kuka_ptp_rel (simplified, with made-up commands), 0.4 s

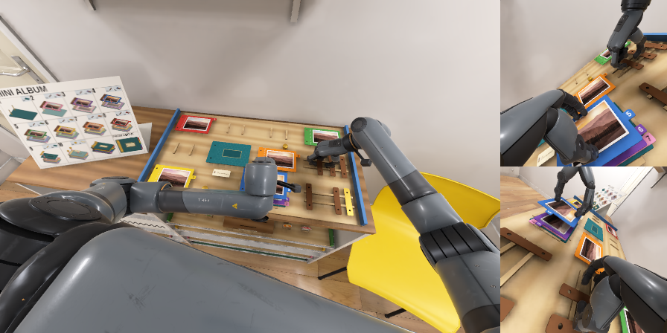R joints 42 29 -37 69 80 -73 -65, 607 -107 26, 0 0 -100, -1 100 0, 16, tips 17 24 108, 26 69 109, 6 43 74, -13 40 67. L joints 22 41 -65 127 0 -93 86, 437 73 84, 0 0 -100, -98 -19 0, 58, tips 16 -10 124, 27 -83 125, 6 -86 125, -15 -79 121. Torso joints 762. Base. Head 19 56. Camera 117 22 644, 53 18 -83, 32 -95 0

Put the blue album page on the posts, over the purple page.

R: PTP_REL {A1 -0.02, A2 -0.59, A3 -0.20, A4 -1.33, A5 -0.07, A6 0.54, A7 -0.97}
L: PTP_REL {A1 -0.61, A2 -0.22, A3 -0.76, A4 -1.48, A5 -1.07, A6 1.51, A7 0.48}
L: GRIP(43.1)
